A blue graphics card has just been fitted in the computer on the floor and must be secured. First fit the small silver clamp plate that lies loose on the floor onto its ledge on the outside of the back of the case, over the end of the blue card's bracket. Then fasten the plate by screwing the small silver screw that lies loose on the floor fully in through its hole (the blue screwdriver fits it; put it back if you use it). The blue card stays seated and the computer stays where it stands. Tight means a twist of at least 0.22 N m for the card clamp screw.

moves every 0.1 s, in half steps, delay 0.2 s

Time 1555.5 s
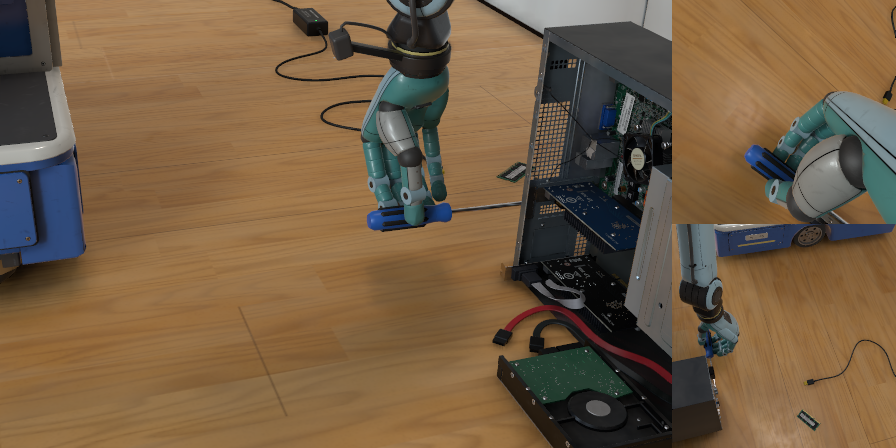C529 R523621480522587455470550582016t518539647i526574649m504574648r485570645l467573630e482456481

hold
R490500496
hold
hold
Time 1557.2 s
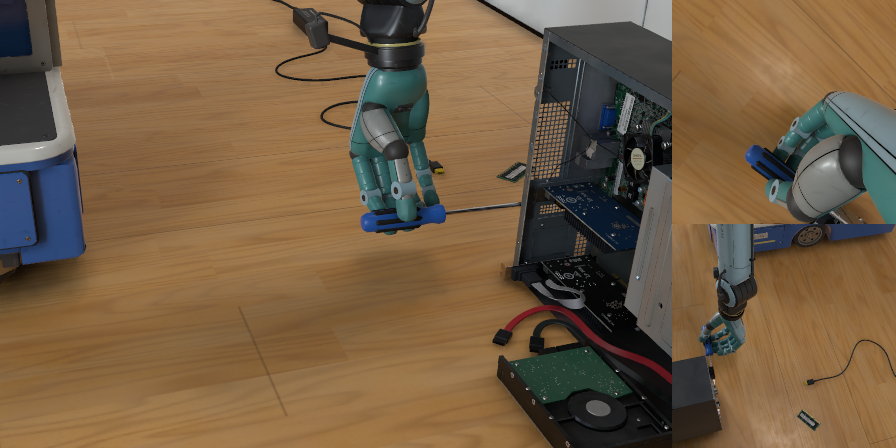C529 R521622480529564429476577559016t518539647i526574649m504573648r485570645l467573630e477461497

hold
hold
R500498500498500499500t501522492i499485495m501494497
hold
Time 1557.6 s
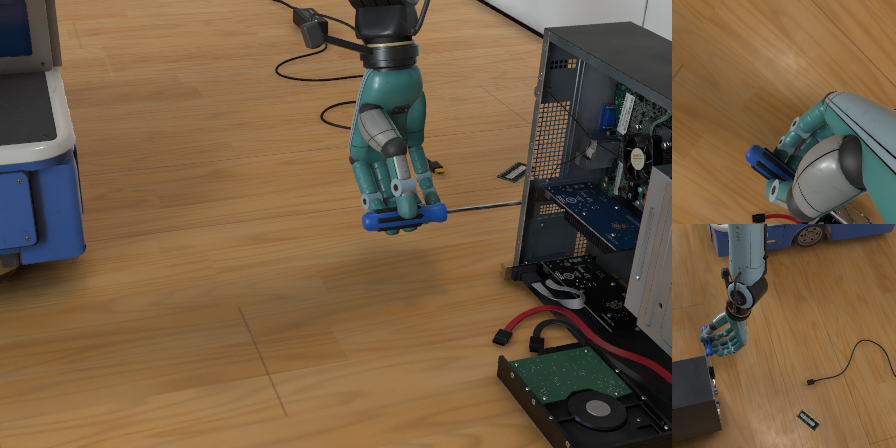C529 R522622480530560426478580556016t518539647i526574649m504573648r485570645l467573630e476462499

hold
hold
R504500500499498502500
R506500501
R506500501501498503500
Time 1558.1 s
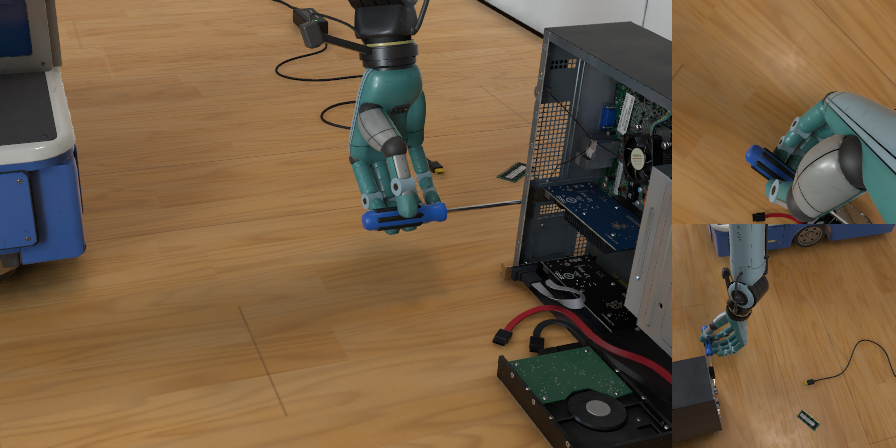C529 R522622480530559425478581555016t518539647i526574649m505574648r485570645l467573630e475462499

R504500500
hold
hold
hold
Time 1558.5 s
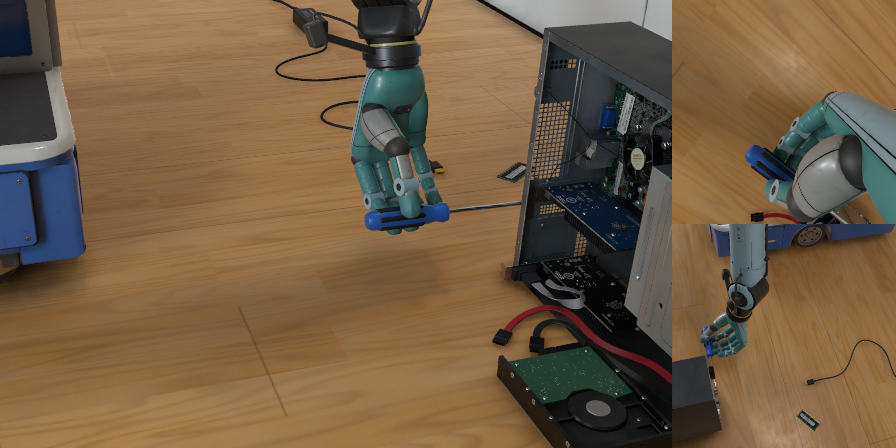C529 R523622480531560426477580555016t518539647i526574649m505574648r485570645l467573630e476462499

hold
hold
R500500500
R503500502
R508500502
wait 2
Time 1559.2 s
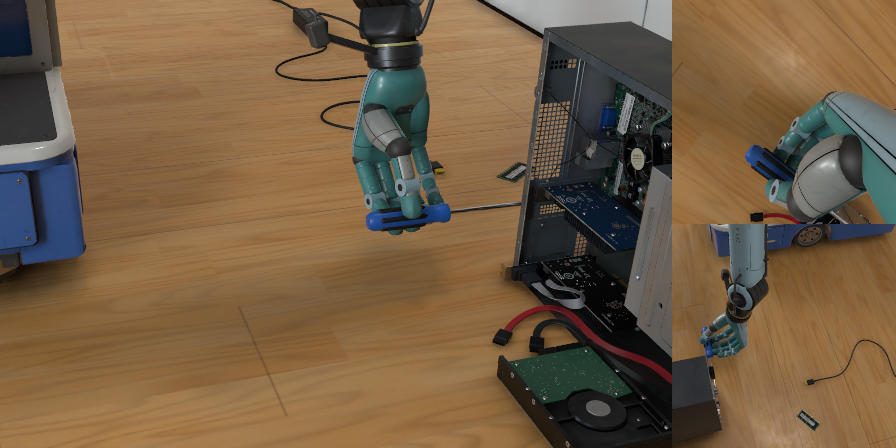C529 R523622480530560426477580555016t518539647i526574649m505574648r485570645l467573630e476463499

R506498501
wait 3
R504500509499506497500
R502502515503510495500
R502500513514510499500
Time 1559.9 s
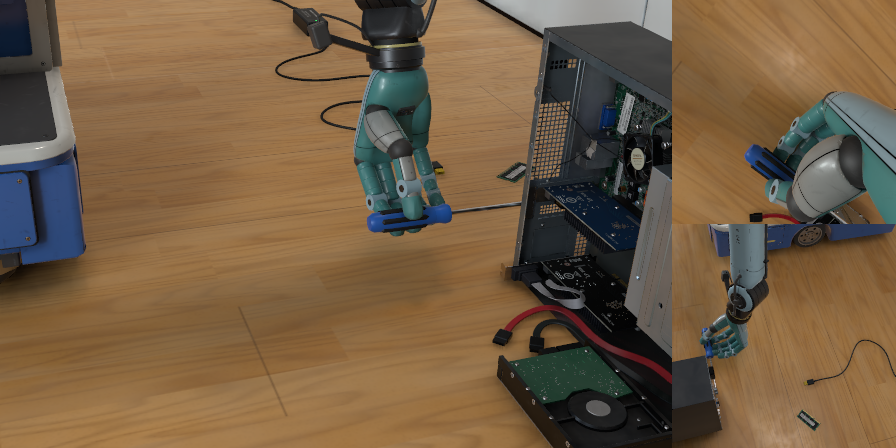C529 R523622480530560426476580555016t519539647i526574649m505574648r485570644l467573630e476463499

R503496507528506503500
R506492499535502508500
R505492496537500509500
R507492493534498507500
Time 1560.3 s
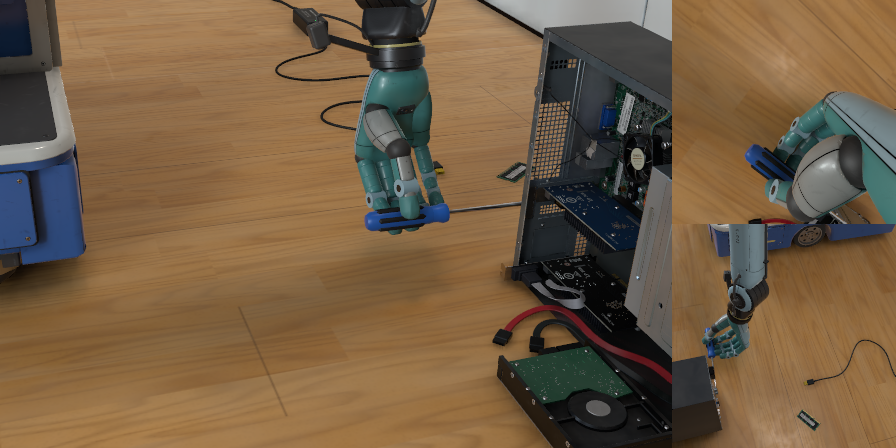C529 R523623482527566429479576562016t519539647i526574649m505573648r485569644l467573630e478461497

R508498486525492501500
R508504479514486497500t499521492i499484494m501494498r500497499
R507506481500488493500
R506504490489492491500
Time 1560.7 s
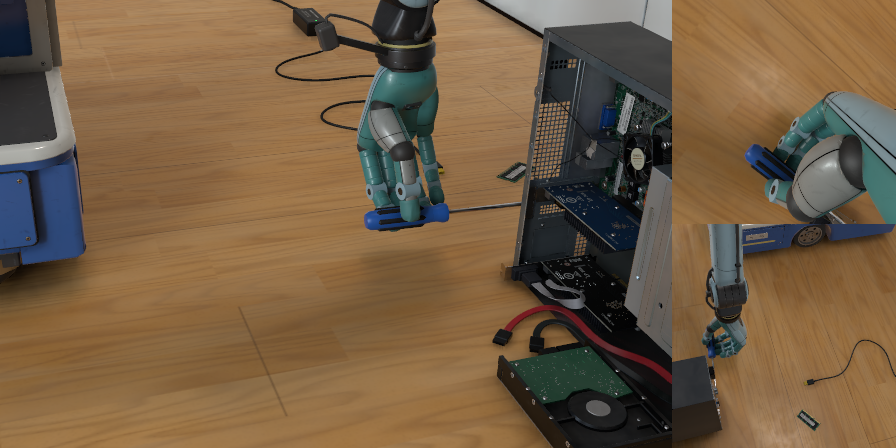C529 R523623481525577441475564573016t519539647i526574649m505573648r485569644l467573630e481458489

R503502499482498491500
R504502505475500491500
R503504507467500489500
R505500508464502490500
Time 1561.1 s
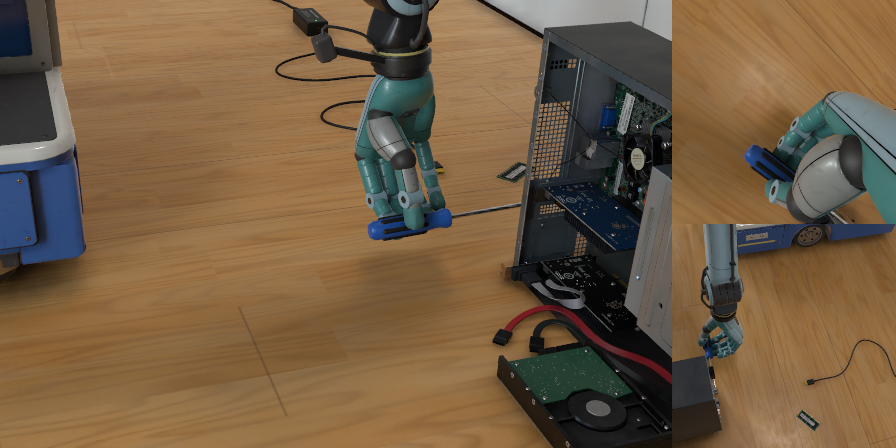C529 R523624479531573439474568569017t518539647i526573649m506573648r484569644l467573630e480459491

R505492508471504494500
R505484510481504500500
R505486508491504504500
hold
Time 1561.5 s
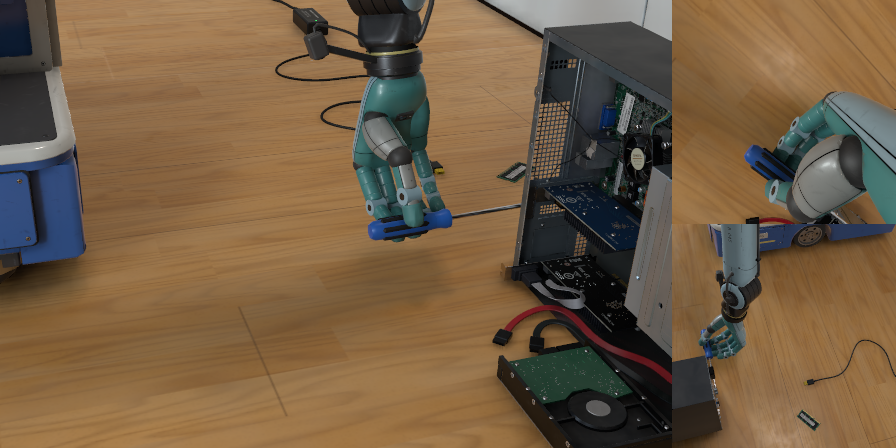C529 R523623480532561428478579557017t518539647i526573648m506573648r484569644l467573630e475464498

hold
R505496503
hold
hold
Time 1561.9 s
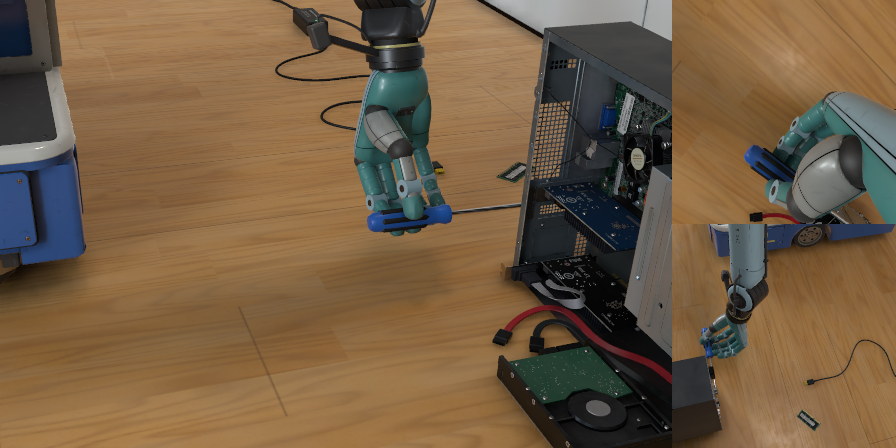C529 R523622480530560426477580555017t518539647i526573648m506573648r484569644l467573630e476463499

R506496494500494500500
R506496487502488501500
R507494485513488506500
R506494487527492510500
R507492493535498512500
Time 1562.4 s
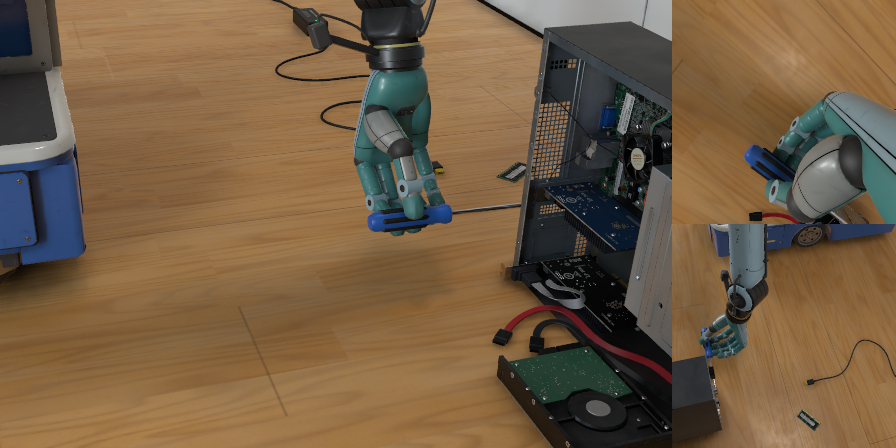C529 R524622479532560427474580554016t518539647i526573648m506573648r484569644l467573630e476462498

R507492493537500513500
R506492499532504508500
R502496513523514505500
R496500526511522502500
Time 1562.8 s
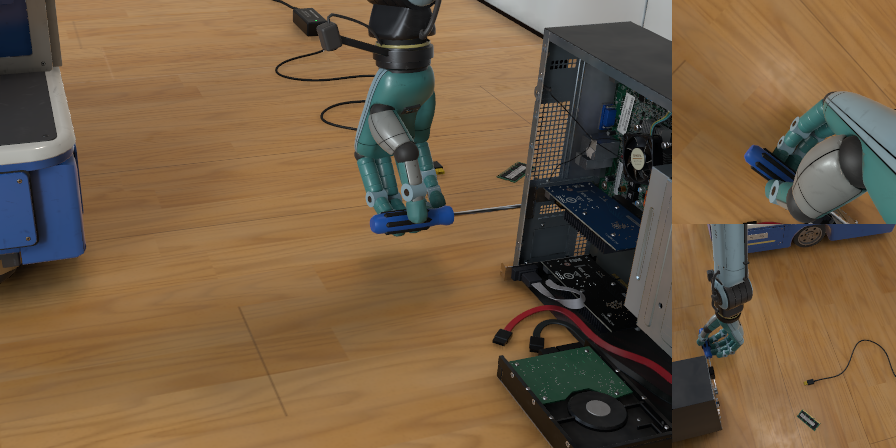C529 R524622479529573438468568566017t518539647i526573648m506573648r484569644l467573630e481458490

R496502526493520496500
R496502518480512495500
R497504512468506492500t501522492i498485495m500495498r501496499
R498506511460502489500
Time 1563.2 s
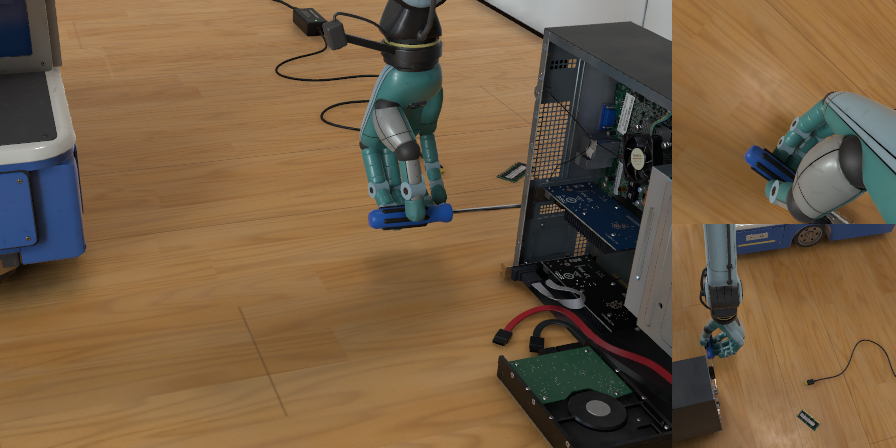C529 R523622482523576439475565572017t518539647i526573648m506573648r484569644l467573630e481458492

R501504498465492488500
R506500483476480490500
R507496474497478498500r501498499
R507494476516482505500
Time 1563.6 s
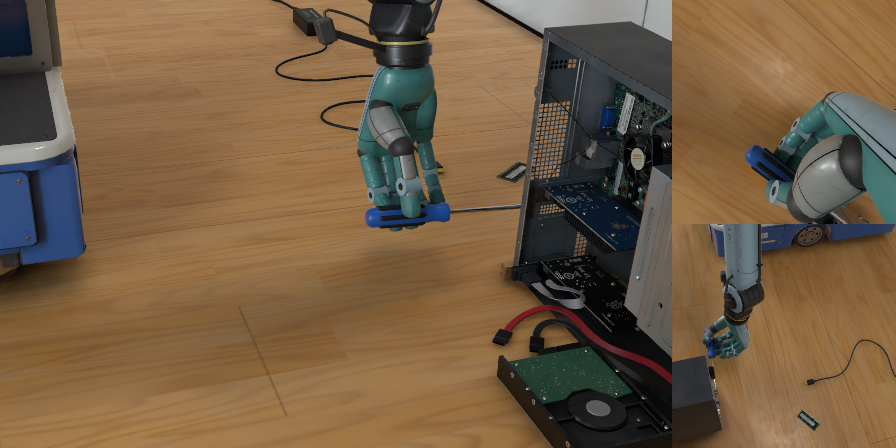C529 R523622482526563427478578559017t518539647i524573649m506573648r485569645l467573630e477462499

R503492483529490511500
R504492490535496512500r500496498
R502492492535500512500
R503488502525506513500
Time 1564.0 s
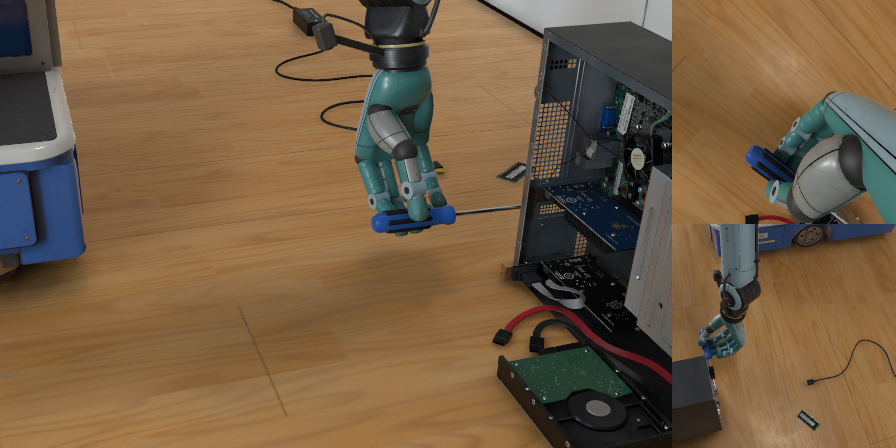C529 R524622479531568434470573561017t517539647i524573649m506573648r486569645l467573630e480459493

R503484511513512513500
R499486516495512509500
R499494513478508501500
R498502511465502492500
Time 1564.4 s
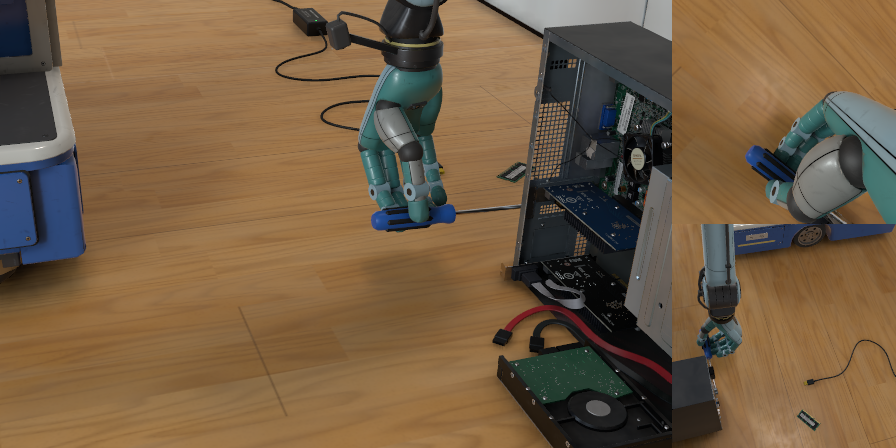C529 R524620479525577442468563571017t517539647i524573649m506573648r485569644l467573630e482456489

R498506508458500488500
R499510506464498482500
R500514504479498480500t503522493r500498499
R499514502492498483500
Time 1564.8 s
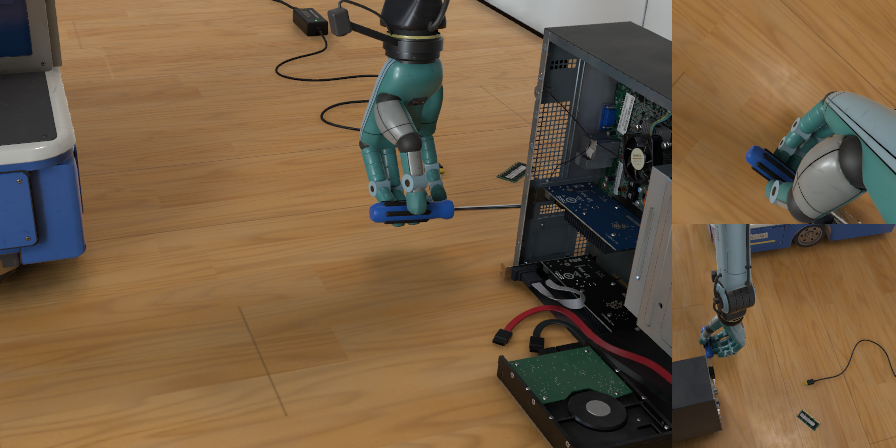C529 R524620480525566429471575560017t517539647i524573649m506573648r485569644l467573630e480460498

hold
R501504503
hold
hold
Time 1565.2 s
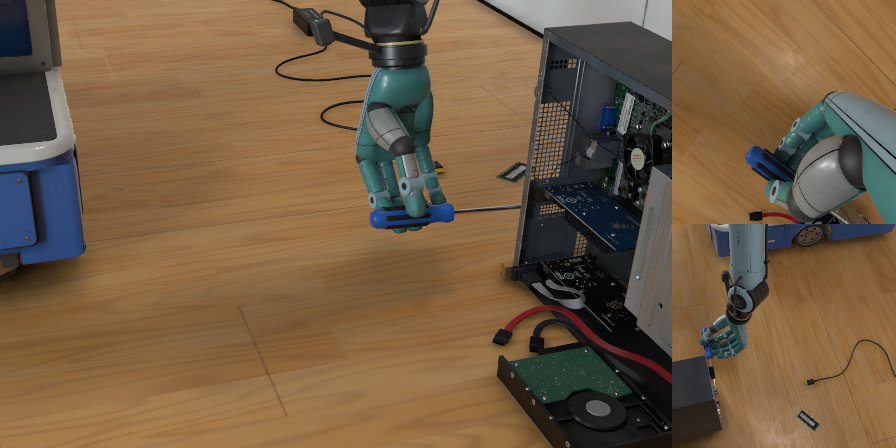C529 R524622480530560426476580555017t517539647i524573649m506573648r485569644l467573630e478462500

hold
hold
R504498500
hold
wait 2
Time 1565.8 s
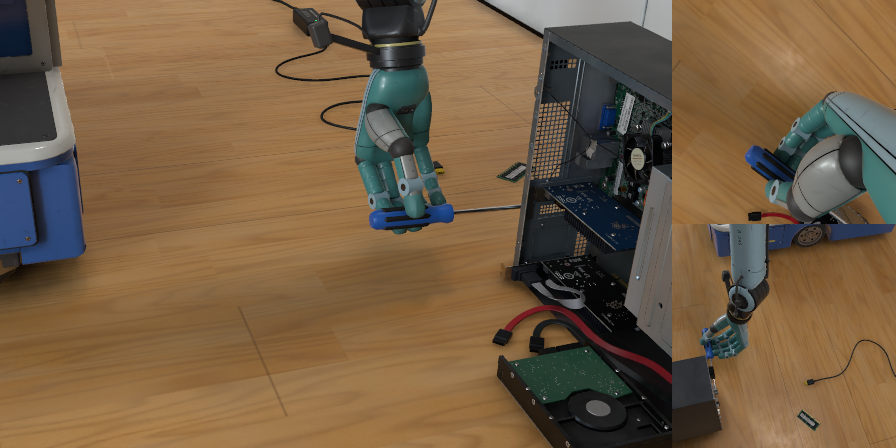C529 R524622481531560426476580555017t518539647i524573649m506573648r485569644l467573630e478462500

R498498499
R494498499
hold
hold
hold
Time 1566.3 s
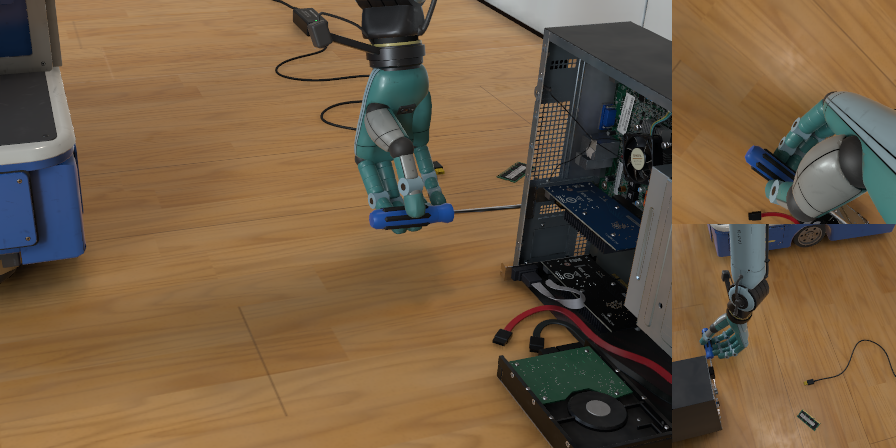C529 R523622480531560426477580555017t517539647i524573649m506573648r485569644l467573630e478462500

hold
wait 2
R498498499
hold
hold
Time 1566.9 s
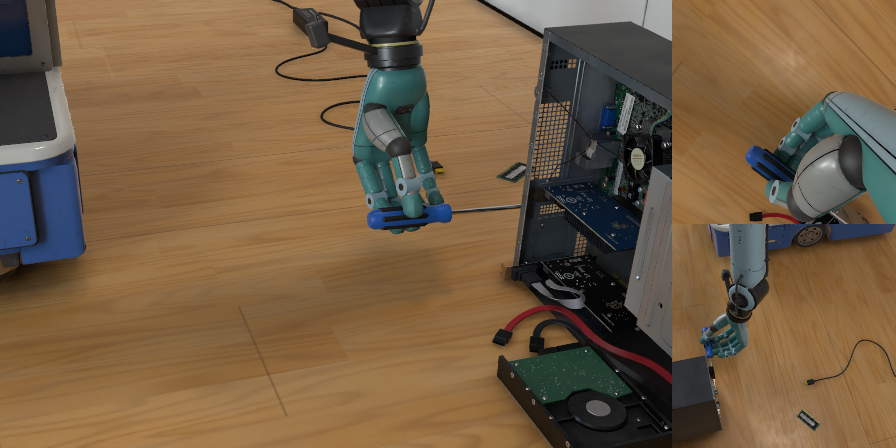C529 R523622480531560426477580555017t518539647i524573649m506573648r485569644l467573630e478462500

hold
hold
R499498502
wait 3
R500500500
R501502503
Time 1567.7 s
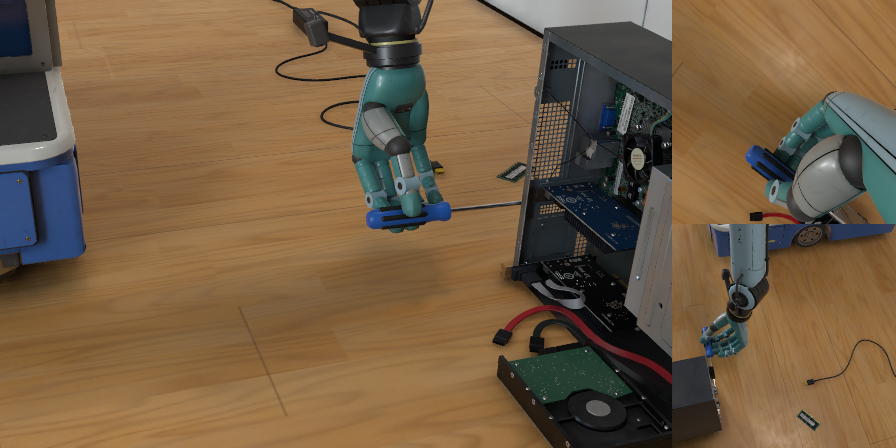C529 R523621480531560426477580555017t518539647i524573649m506573648r485569644l467573630e478461500

Rt503523492m499495498r500499500
hold
R500500500
R500500500502500501500
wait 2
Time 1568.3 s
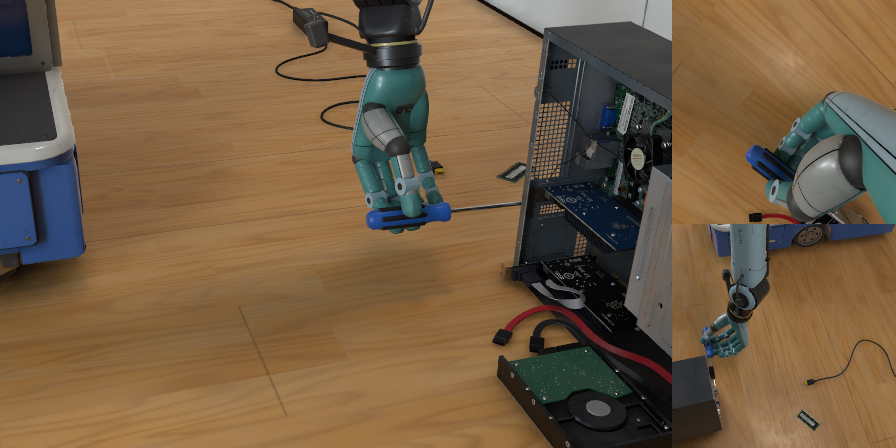C529 R523622481531560426477580555016t518539647i524573649m505573648r485569644l467573630e478462500

hold
hold
R500498500
hold
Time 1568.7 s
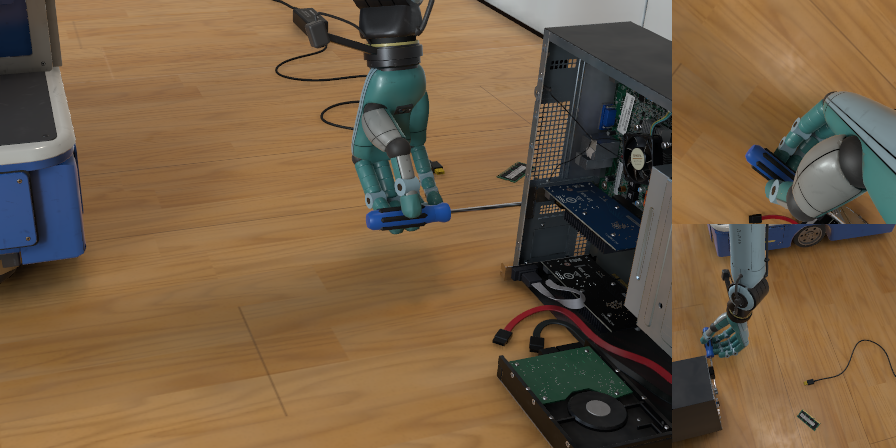C529 R523622481530560426476580555016t518539647i524573649m505573648r485569644l467573630e478462500

R504496500
R508498502
R508498502
hold
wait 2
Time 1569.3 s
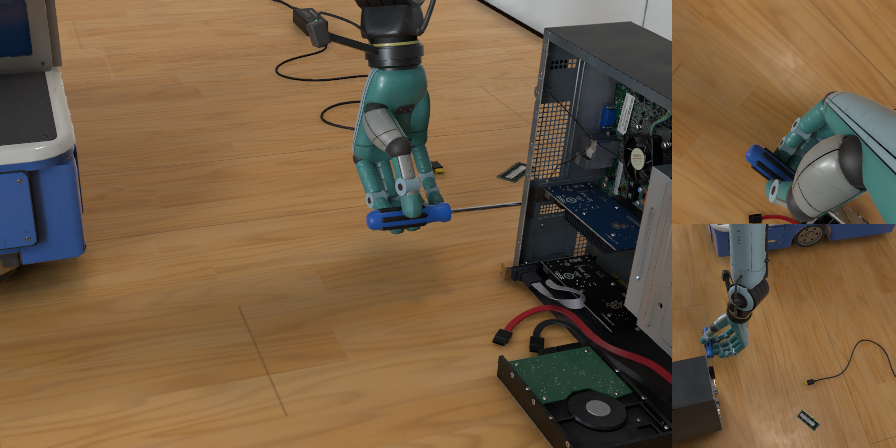C529 R523622481530560426476580555016t518539647i524574649m505573648r485569644l467573630e478462500

R508490495498494503500
R509484489499490506500
R508482486510490511500
R509484489525494513500
R508488491535500515500
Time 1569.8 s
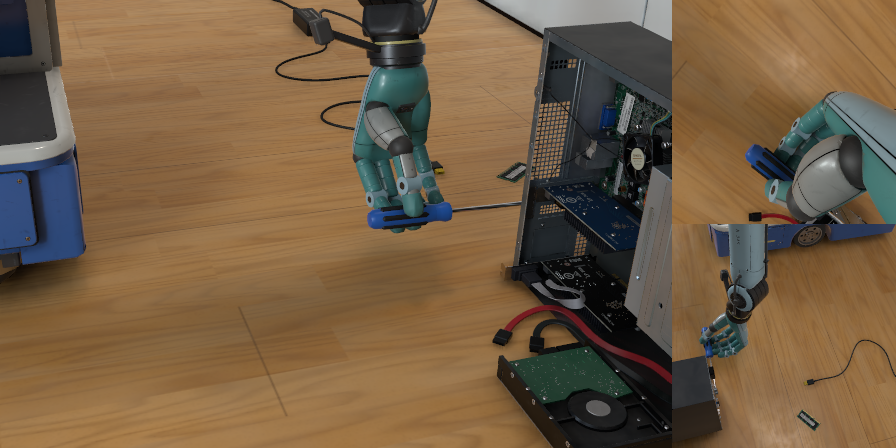C529 R523621480531561427472579554016t519539647i524574649m505573648r485569644l467573630e479460499

R509490494541502514500
R506502501536506503500t501522492i500484494
R502516508526510488500
R499522513510512483500
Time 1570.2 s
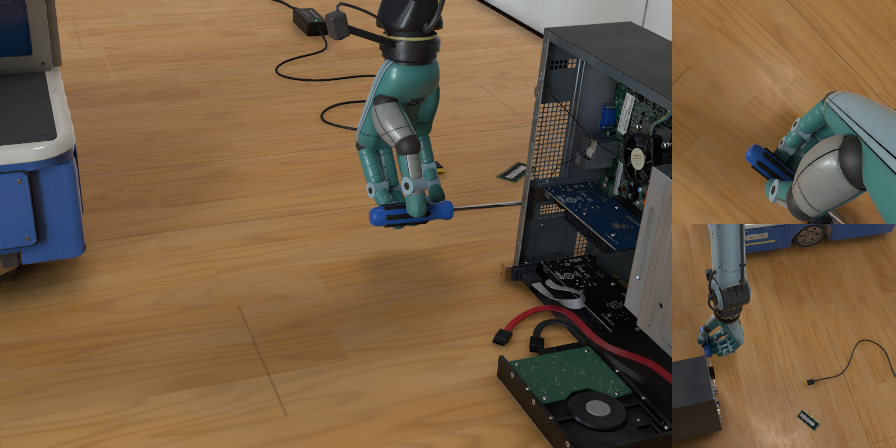C529 R524620479526576440467565568016t518539647i525574649m505573648r485569644l467573630e482456490

R501518510496510483500
R501510510487504487500
R502504508480502490500
R502502508475500491500
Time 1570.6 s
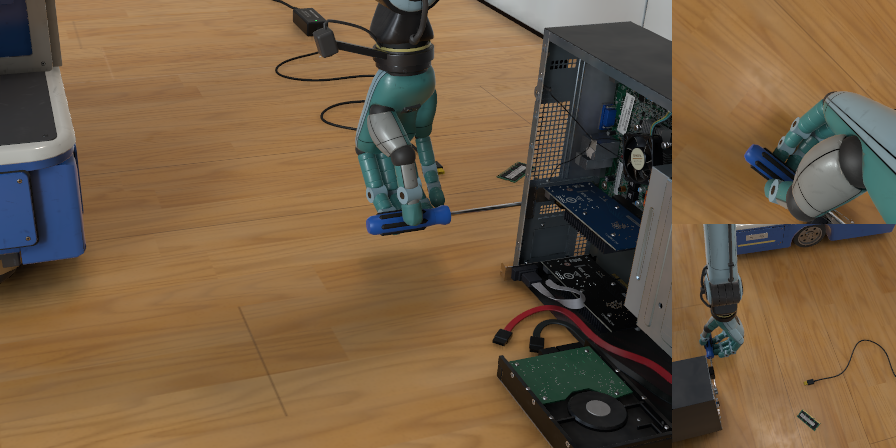C529 R523623481528575440475566571016t519539647i525573649m505573648r485569644l467573630e481458491

R503504507467502489500
R506494501465496495500
R509480494472490504500
R510472487489488514500
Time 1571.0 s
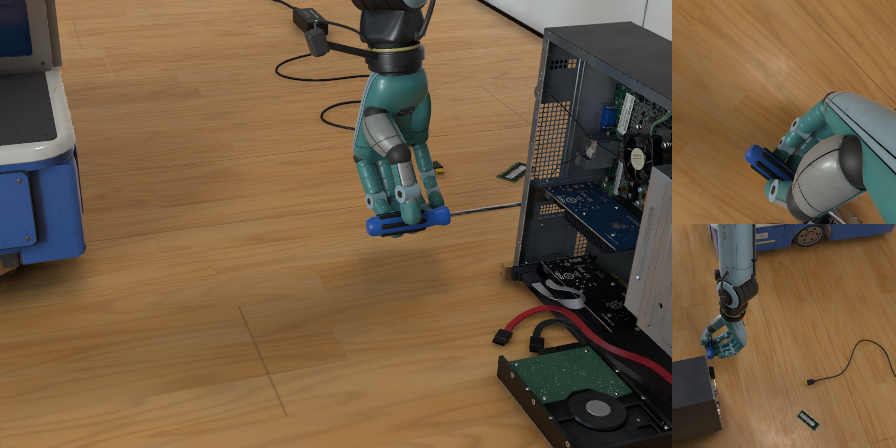C529 R523624481531564430478577560016t519539647i525573649m505573648r485569644l467573630e478461497

R509474489513492517500
R508482491529496518500
R506488494539500517500
R506492499538504511500
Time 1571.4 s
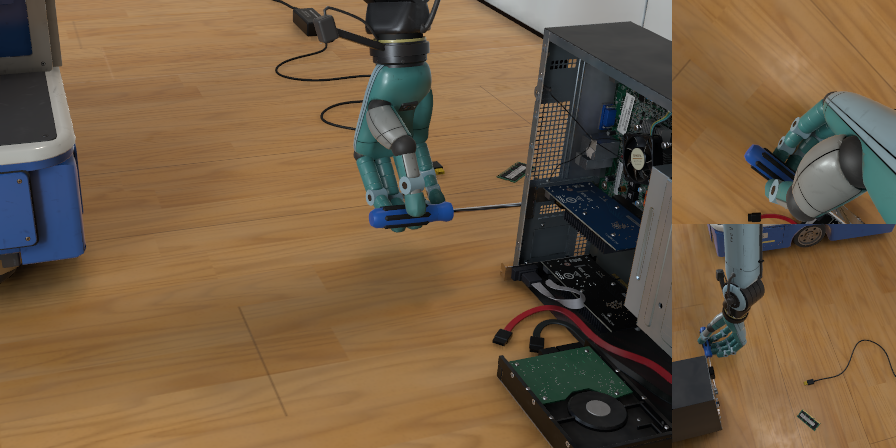C529 R524620479529567431469575559016t518539647i525573649m505573648r485569644l467573630e480459496

R504496509527512505500
R501500517511516497500
R500504519493512493500
R501504514477506491500
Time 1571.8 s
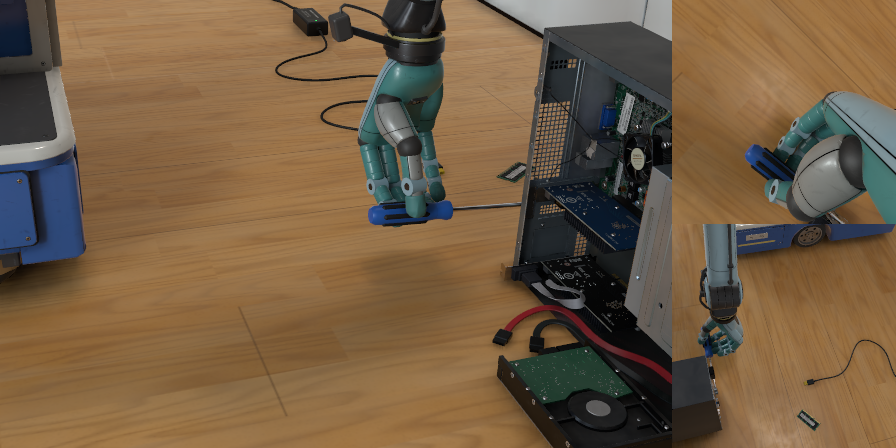C529 R523620480523578441469563571016t519539647i525573649m505573648r485569644l467573630e482456489

R501506510464502490500
R502506508459500486500t500522492m501495498
R504506500466496486500e472534549
R506508494481490486500
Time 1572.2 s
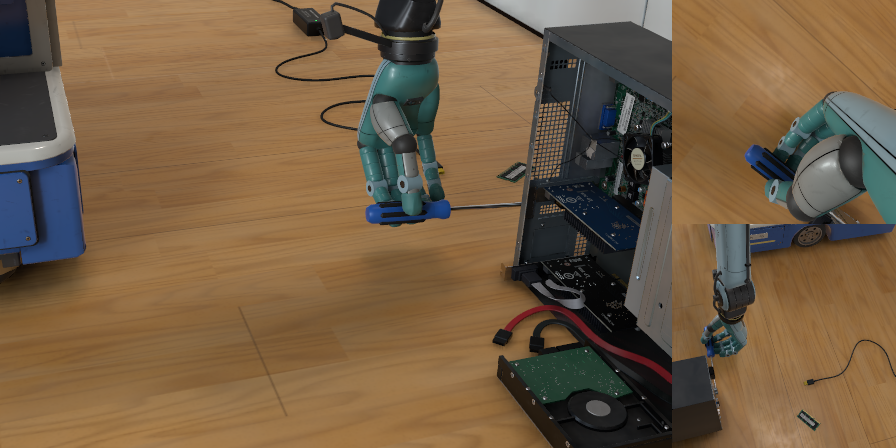C529 R523621481525567430474574562016t518539647i525573649m505573648r485569644l467573630e480459497

R504506493
R501504494497492493500
R501500498
hold
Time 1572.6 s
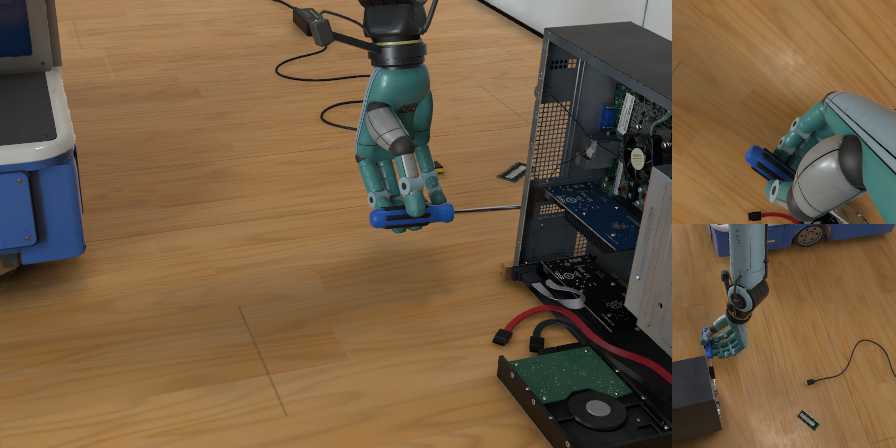C529 R524622480531560426476580555016t518539647i525573649m505574648r485570644l467573630e477462500

hold
hold
R497500498
R492500498
hold
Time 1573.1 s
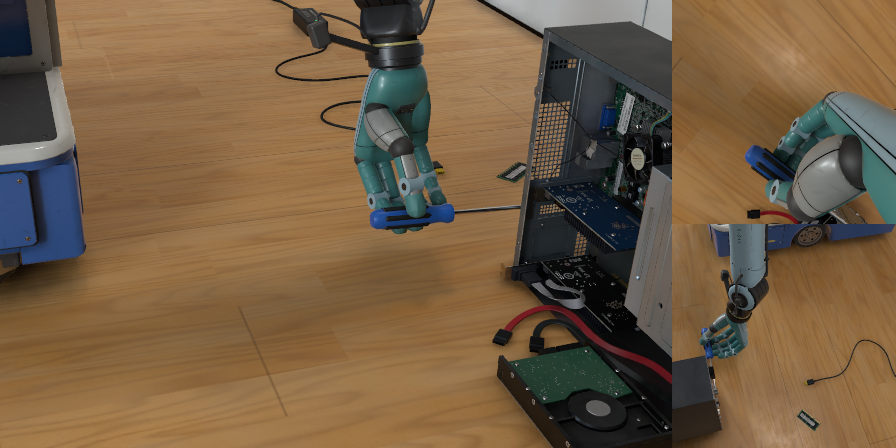C529 R524622480532559426476581554016t518539647i525573649m505574649r485570644l467573630e477462500

hold
hold
hold
R500498500
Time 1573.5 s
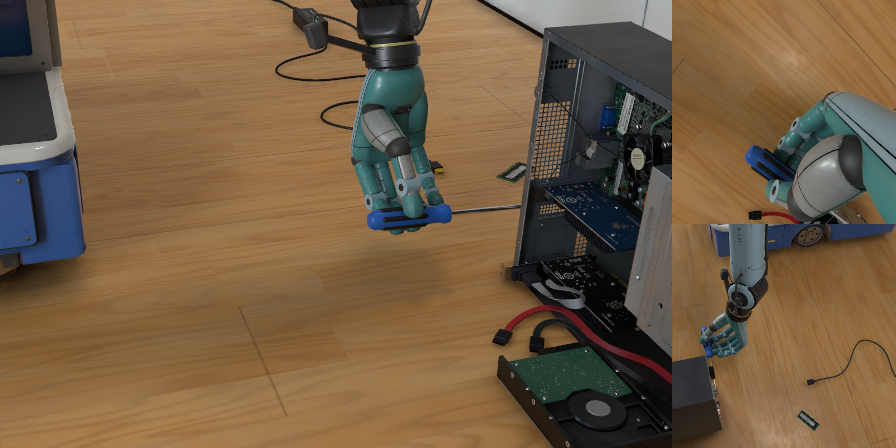C529 R523622480533559426476581554016t518539647i525573649m505574649r485570644l467573630e477462500

hold
hold
R500496500
R500494500498500499500
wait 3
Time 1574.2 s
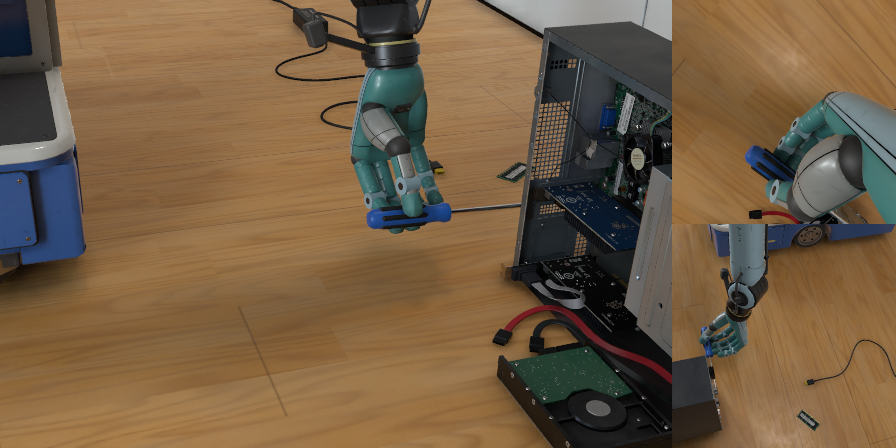C529 R523621480533559426476581554016t518539647i525573649m505574649r485570644l467573630e477461500

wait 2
R502500501
R505500503
R508500502
hold
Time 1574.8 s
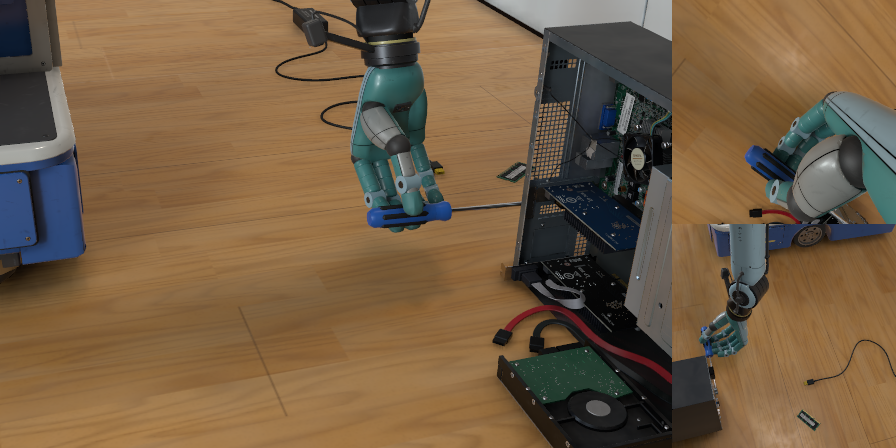C529 R523621480533559426476581554016t518539647i525573649m505574649r485570644l467573630e477461500

R506498501
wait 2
R508498495502496501500t502522492
R508496491504492500500
R507496488516492505500
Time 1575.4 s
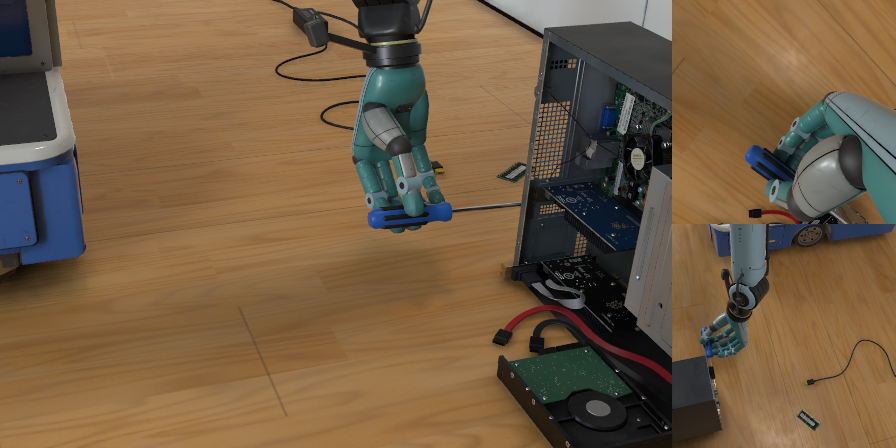C529 R523621480533559426476581554016t518539647i525573649m505574648r485570644l467573630e477462500

R508492491528494508500
R507492493533498511500
R506492494533500511500
R508492495531502510500
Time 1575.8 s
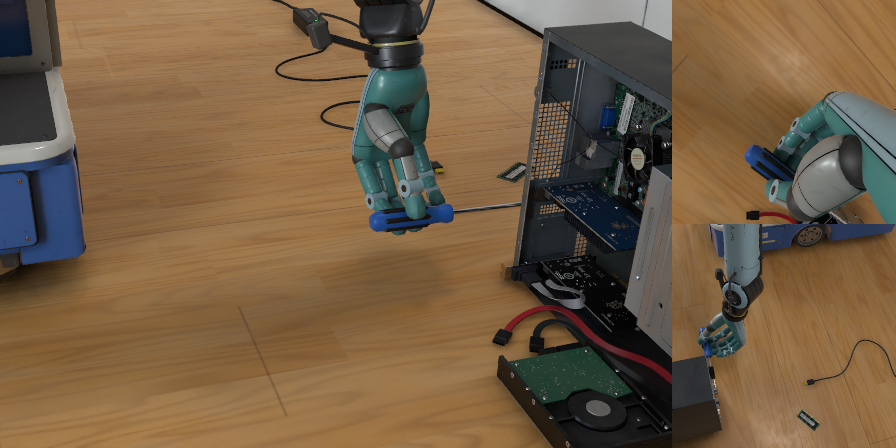C529 R524621479533566432472575559016t519539647i525573649m505574648r485570644l467573630e480458494

R505498508527510502500
R501508522518518494500
R499510525506520490500
R500508519493514489500
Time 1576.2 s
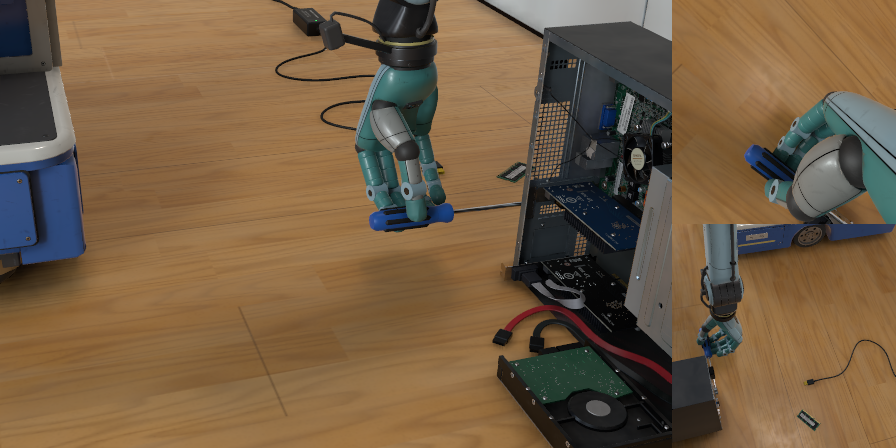C529 R524621479528577443470564571016t519539647i525573649m505574648r485570644l467573630e482456489

R502504513485506491500
R502502508481502493500
R503502507474500493500
R503504507466502491500
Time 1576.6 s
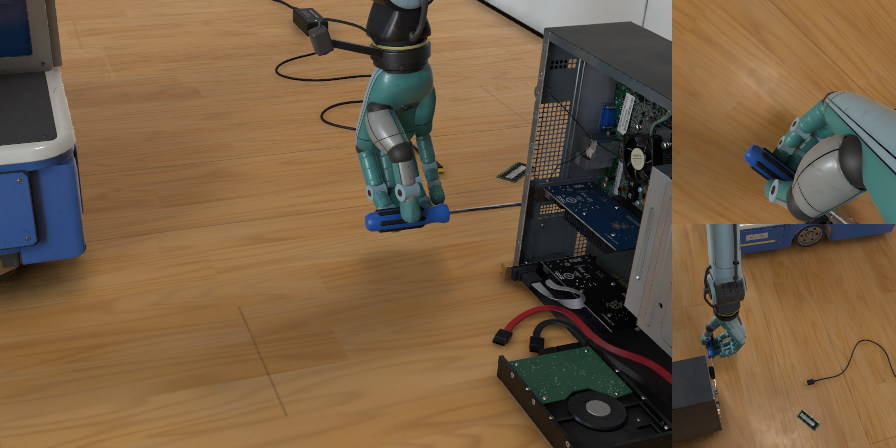C529 R523623482528574438478567571016t519539647i525573649m505574648r485570644l467573630e481458493

R506502501466498491500
R506496494475492494500
R508492491485490498500
R507492493
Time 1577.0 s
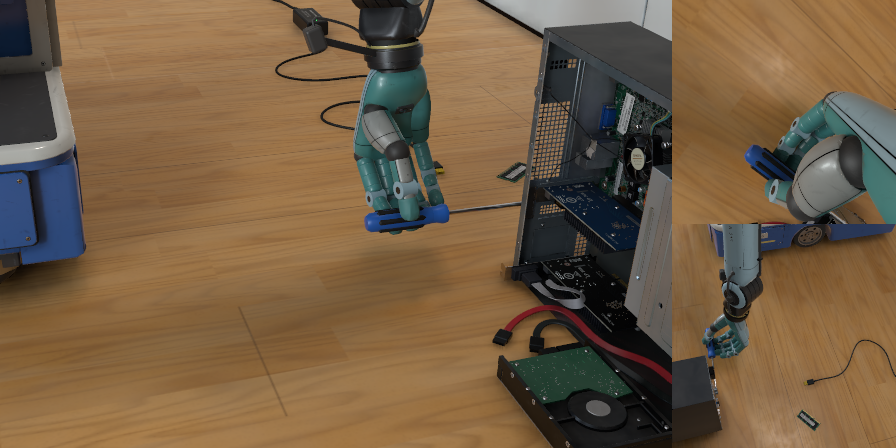C529 R523623482530562428481578559016t519539647i525573649m505574648r485570644l467573630e477462499

hold
hold
hold
hold
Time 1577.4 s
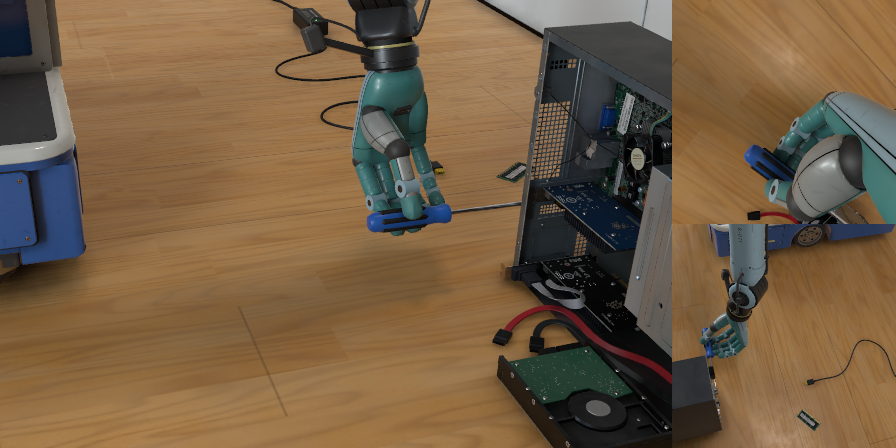C529 R523622480533559426478581555016t519539647i525573649m505574648r485570644l467573630e477462500

Re492502498
Re483506497
Re475508494
Re469510493
Re468512492
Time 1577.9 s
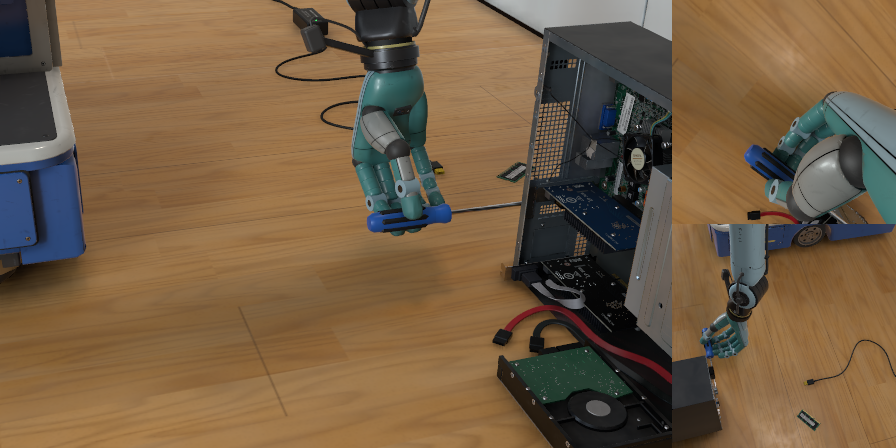C529 R523622480533559426478581555016t519539647i525573649m505574648r485570644l467573630e475463499

Re463514491
Re461516490
Rt500522492r501498500e459518491
Re457520490
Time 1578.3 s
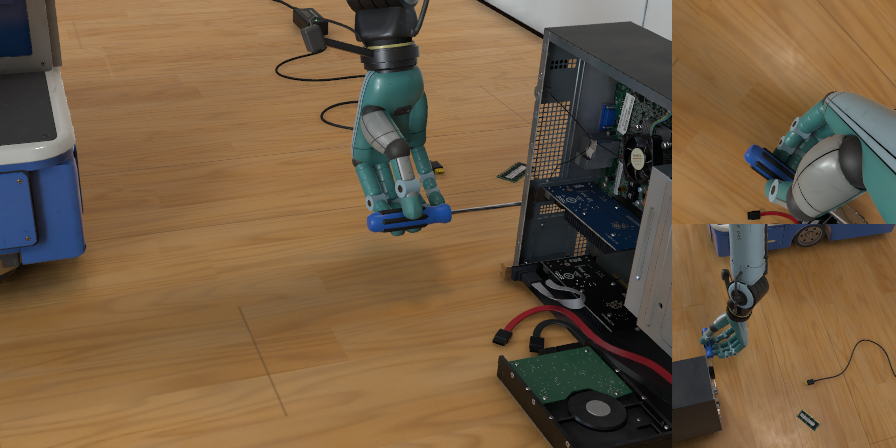C529 R523622480533559426478581555016t519539647i525573649m505574648r485570644l467573630e470465498

Re454524491
Re452526489
R504498500501500498500e451528488
R504504500502500492500e455526489
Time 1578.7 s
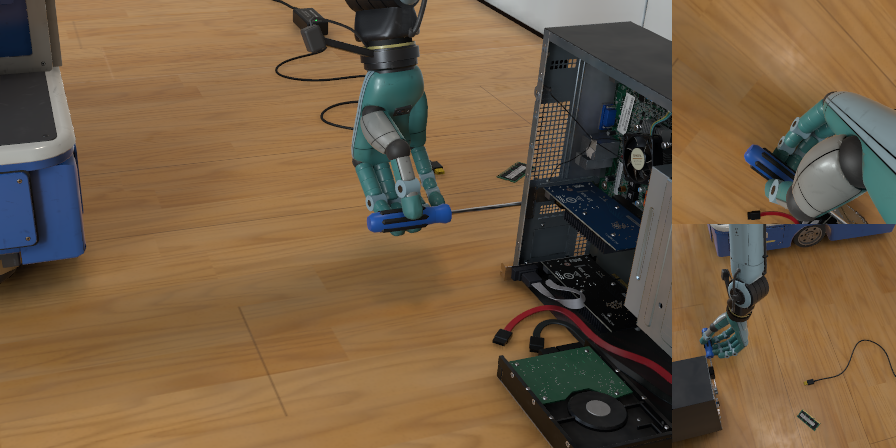C529 R523622480533559426478581555016t518539647i525573649m505574648r485570645l467573630e463469497

R503508502506500490500
R503508499519498495500
R504502498529498502500
R505496496535498508500
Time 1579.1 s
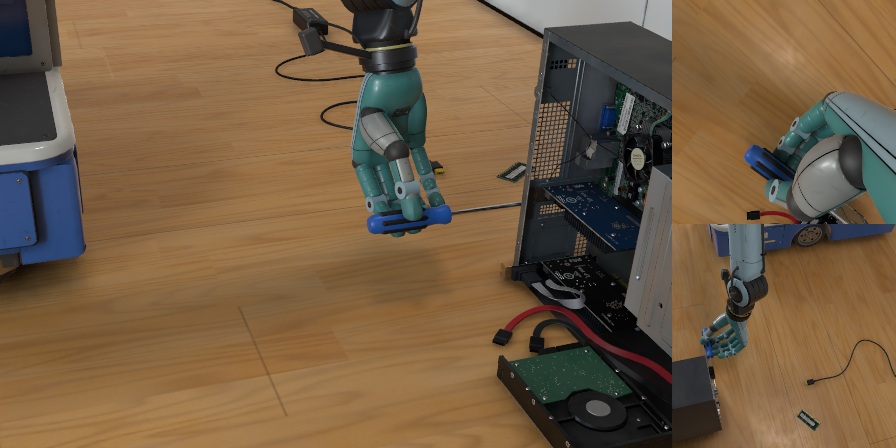C529 R523623481535559427481580557016t518539647i525573649m505574648r485570645l467573630e458471495

R505492496537498509500e578440457
R506488494531500510500e575446459
R509476494520500517500
R509466496502500523500
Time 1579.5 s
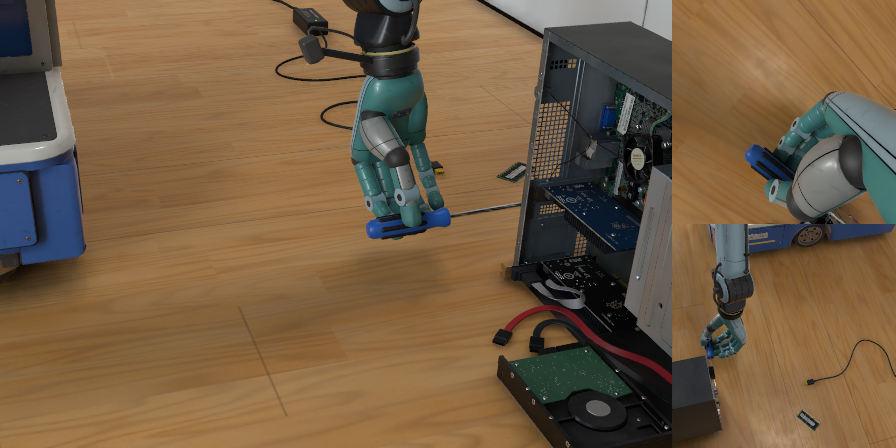C529 R523624481533572439477569569016t519539647i525573649m505574648r485569645l467573630e468463489

R506470501485500517500
R506484506469500504500
R503496507459498494500
R503504507458498488500
